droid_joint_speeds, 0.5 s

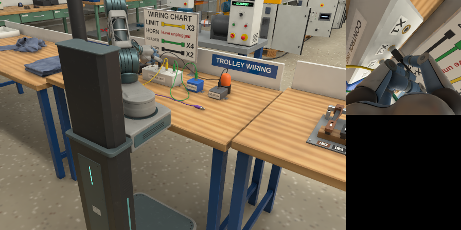R joints -61 7 29 123 53 -4 55, 593 309 978, 85 -19 -50, 48 -11 87, 0, tips 0 22 127, 13 0 158, 0 -18 95, -10 0 157. Torso joints 595. Base. Camera -718 -719 1468, 73 51 -46, 58 -82 0

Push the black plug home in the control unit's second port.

[0.00, 0.00, 0.00, 0.00, 0.00, 0.00, 0.00, 1.00, 0.000, 0.000, 0.000, 0.023, 0.000, 0.005, 0.000, 0.000, 0.000, -0.032, 0.000, 0.007, 0.001, 0.000, 0.000, 0.000]
